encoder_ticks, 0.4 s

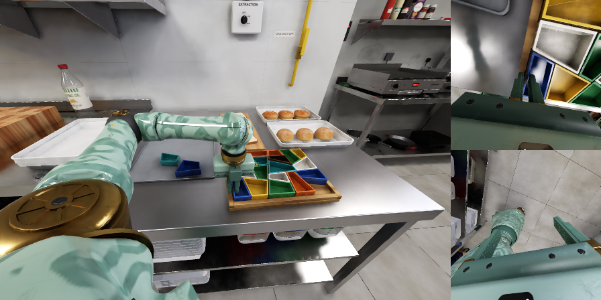R joints 170 72 -129 128 -104 126 -173, 348 -329 1088, 0 0 -100, -1 -100 0, 110. L joints 90 74 -78 127 125 -112 -35, 405 324 914, 1 -1 -100, 83 -56 1, 11. Torso joints 247. Base. Head 50 34. Camera 162 68 1300, 53 64 -56, 77 -64 0
3986,2870,577,3499,869,3478,85,110,3077,2895,1161,3494,3467,770,1647,11,247,0,0,2048,2620,2434

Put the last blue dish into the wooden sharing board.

3986,2870,577,3499,869,3478,85,110,3092,2897,1166,3490,3494,753,1657,18,247,0,0,2048,2620,2434
